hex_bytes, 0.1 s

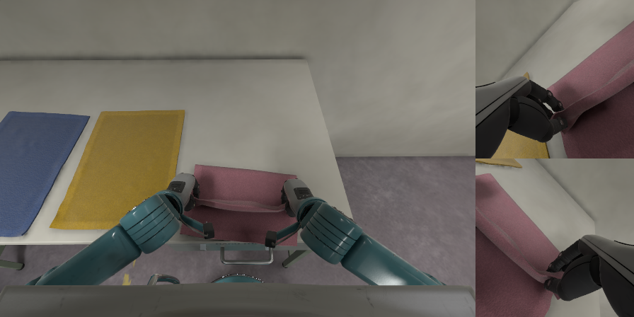R 126 534 200, 0 100 4, 0 -4 100, 0, tips 14 42 123, 22 54 125, 4 56 125. L -119 534 215, 0 100 4, 0 4 -100, 0, tips 20 -42 123, 26 -57 125, 5 -52 123. Base. Head 0 57. Camera 1375, 0 84 54, 100 0 0

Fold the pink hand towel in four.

80780182081A7FD7FFFFC8008008008008008008008008007F980781B7D68047FFFFF800800800800800800800800800800800800800800
